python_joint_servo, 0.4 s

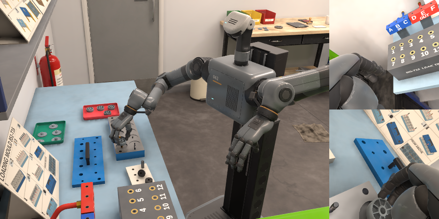R joints 11 60 -27 126 31 -68 43, 540 -246 75, 4 -4 -100, 99 14 3, 36, tips 17 20 123, 26 72 125, 6 73 125, -13 42 57. L joints 62 142 -51 138 112 -49 28, 424 404 330, -1 0 -100, -100 -7 1, 96, tips 17 13 122, 29 -106 123, 6 -107 125, -18 -107 121. Torso joints 642. Base. Camera 1100 965 928, -49 -74 -46, -83 55 1
right.servo_j([0.194, 1.041, -0.468, 2.195, 0.534, -1.185, 0.744])
right.gripper.move(0.036)
right.move_thumb(0.017, 0.020, 0.123)
right.move_index(0.026, 0.072, 0.125)
right.move_middle(0.006, 0.073, 0.125)
right.move_ring(-0.013, 0.042, 0.057)
left.servo_j([1.074, 2.480, -0.889, 2.407, 1.949, -0.859, 0.489])
left.gripper.move(0.096)
left.move_thumb(0.017, 0.013, 0.122)
left.move_index(0.029, -0.106, 0.123)
left.move_middle(0.006, -0.107, 0.125)
left.move_ring(-0.018, -0.107, 0.121)
torso.move(0.642)
base.move(0.000, 0.000, 0.000)

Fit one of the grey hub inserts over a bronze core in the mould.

right.servo_j([0.185, 1.030, -0.482, 2.179, 0.514, -1.168, 0.743])
right.gripper.move(0.021)
right.move_thumb(0.018, 0.030, 0.121)
right.move_index(0.026, 0.066, 0.124)
right.move_middle(0.006, 0.067, 0.123)
right.move_ring(-0.013, 0.041, 0.057)
